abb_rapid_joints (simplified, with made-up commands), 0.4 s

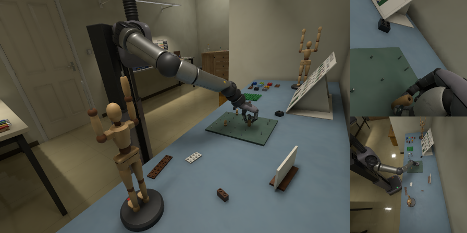R joints 59 35 89 65 -142 -36 68, 609 -157 759, 1 10 -99, 99 -13 0, 4, tips 13 28 105, 13 52 105, 6 37 62, -8 34 55. Torso joints 828. Base. Camera 432 -922 1143, -22 89 -40, 98 19 -12
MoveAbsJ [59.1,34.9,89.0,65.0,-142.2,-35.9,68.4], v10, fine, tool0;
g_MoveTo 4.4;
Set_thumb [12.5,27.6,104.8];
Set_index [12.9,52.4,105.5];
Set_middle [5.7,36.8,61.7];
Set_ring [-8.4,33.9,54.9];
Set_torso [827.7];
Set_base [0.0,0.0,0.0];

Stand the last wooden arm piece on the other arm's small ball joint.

MoveAbsJ [60.3,36.6,89.0,68.1,-141.7,-37.6,68.5], v40, fine, tool0;
g_MoveTo 0.0;
Set_thumb [13.5,35.6,102.8];
Set_index [13.9,45.4,103.5];
Set_middle [5.7,36.9,57.4];
Set_ring [-8.4,33.9,51.9];
Set_base [0.1,0.0,0.0];
